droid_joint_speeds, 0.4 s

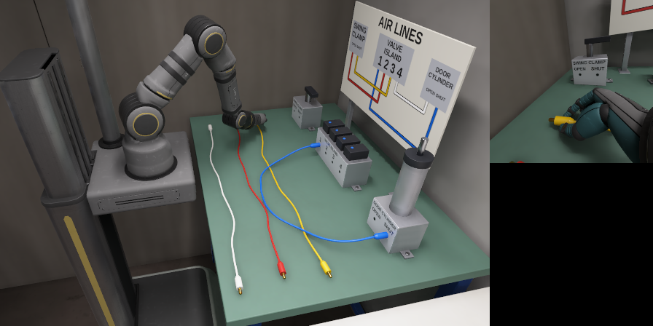R joints -13 40 14 125 -19 -42 60, 442 296 20, 1 78 -63, 100 -2 0, 3, tips 13 28 105, 17 49 106, 6 37 55. Torso joints 575. Base. Camera 154 -848 655, 17 80 -58, 98 -21 0

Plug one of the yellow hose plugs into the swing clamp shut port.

[-0.23, -0.19, -0.03, 0.08, 0.91, 0.04, -0.12, 1.00, 0.001, -0.026, 0.010, -0.003, 0.020, 0.009, 0.000, 0.003, -0.005, 0.000, 0.000, 0.000, 0.000]
